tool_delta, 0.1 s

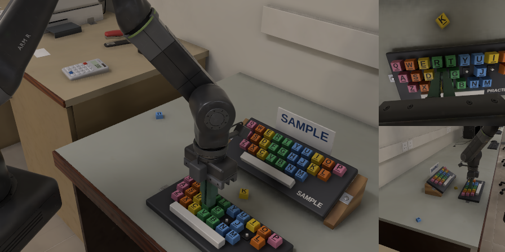R 43 605 670, 0 100 0, 67 0 -74, 5. Base. Camera 654, 0 53 85, 100 0 0

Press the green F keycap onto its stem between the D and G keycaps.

R501496484500500500525
